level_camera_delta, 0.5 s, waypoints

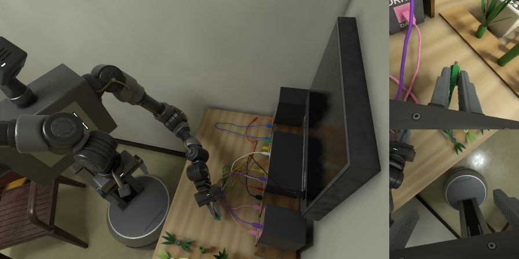R -279 617 259, 0 100 0, -66 0 -75, 110. L -37 1004 267, 32 64 -70, -91 0 -41, 13. Base. Camera 1084, -11 80 59, 99 13 0

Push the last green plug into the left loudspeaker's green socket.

R500500500 L470464670500474500487 B500500500
